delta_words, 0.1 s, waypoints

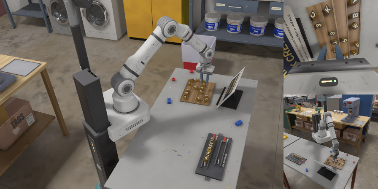R 325 1150 1589, 0 100 -1, -87 0 49, 27. Base. Camera 1244, -5 61 79, 100 9 0

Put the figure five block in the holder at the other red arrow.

R right 6 down 11 away 41 tipaway 1 B500500499
